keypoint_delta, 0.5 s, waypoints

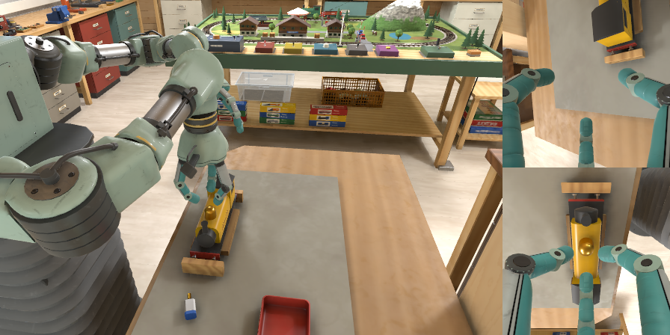R -92 423 550, 0 100 0, -79 0 62, 34, tips 0 -25 146, 21 12 146, -21 12 147. L -60 394 775, 42 72 -56, -91 34 -23, 83, tips 0 50 147, 43 -25 147, -42 -24 147. Base. Camera 574, -1 55 84, 100 1 0

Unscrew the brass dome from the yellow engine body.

R501541503504501497497501503t500499500i501501500m499501500 L500500500496501498504498500t500500500i500500499m500499500 B500500500
